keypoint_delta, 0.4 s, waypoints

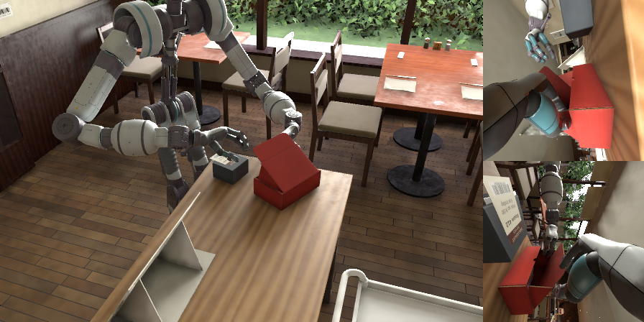R -17 924 1490, 81 44 -37, 53 -32 78, 41, tips 21 23 153, 30 85 155, 6 85 155. L 221 1005 1580, 42 24 -88, 80 35 48, 0, tips 21 -37 153, 29 -55 152, 6 -61 155. Base. Camera 1111, -1 54 84, 100 1 0

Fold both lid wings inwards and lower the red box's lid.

R527471517450546482508510504t500483500i500517500m500517500 L500500500496499497503502502t503485496i500507497m500505498 B500499500
